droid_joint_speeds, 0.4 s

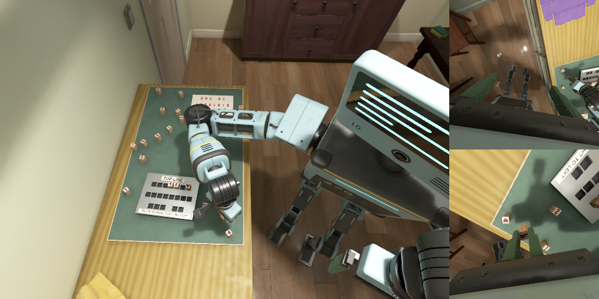R joints 80 74 -48 132 -91 102 68, 363 -337 110, 0 0 -100, -23 -97 0, 17. L joints 152 6 -80 66 -58 115 -109, 432 10 446, 0 0 -100, 0 -100 0, 110. Torso joints 427. Base. Camera 596 -184 949, -46 -29 -84, -54 84 0

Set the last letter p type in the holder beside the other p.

[-0.18, 0.50, 0.07, -0.25, 0.07, -0.28, -2.14, 1.00, 0.00, 0.00, 0.00, 0.00, 0.00, 0.00, 0.00, 0.00, 0.000, 0.000, 0.000, 0.000]
